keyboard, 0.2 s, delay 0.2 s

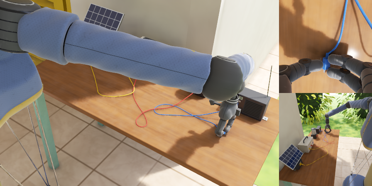R 389 1052 1024, -2 100 -3, 55 4 84, 8, tips 0 -17 160, 15 14 160, -15 14 160. Base. Camera 1068, 1 63 78, 100 -2 0

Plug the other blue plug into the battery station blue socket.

> a1 s1 k2 j1 x1 thumb 0 1 -1 B 0 0 -0.1
